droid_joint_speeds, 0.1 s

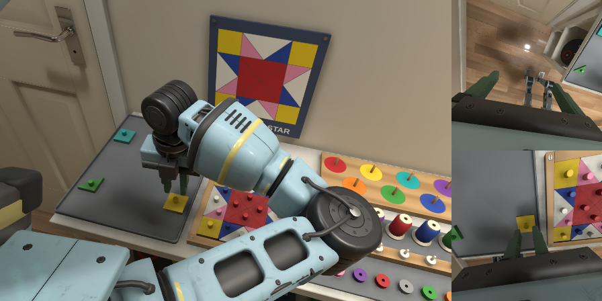R joints 107 58 -68 127 88 -101 68, 418 -250 64, 0 1 -100, -1 -100 -1, 23. L joints 145 50 -82 115 115 -106 70, 421 223 241, 0 0 -100, 0 -100 0, 110. Torso joints 325. Camera 30 -382 579, 71 6 -70, 14 -99 6

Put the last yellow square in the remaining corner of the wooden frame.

[-0.08, 0.02, -0.03, 0.02, -0.08, 0.06, -0.01, 0.79, 0.00, -0.01, 0.00, 0.00, 0.00, 0.00, 0.01, 0.00, 0.000]
